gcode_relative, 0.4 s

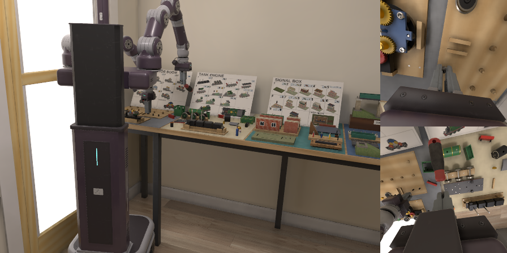R 463 -316 227, 6 -3 -100, -29 -96 1, 5. L 471 -92 32, -1 0 -100, 96 -29 -1, 11. Base. Camera -1618 -545 507, 96 8 -26, 9 -100 3

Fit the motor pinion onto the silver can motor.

T1 G91 G1 X0.2 Y0.5 Z0.3 A0.0 B0.0 C0.0 S0.0
T2 G91 G1 X-24.0 Y38.1 Z46.3 A0.0 B0.0 C0.0 S0.0
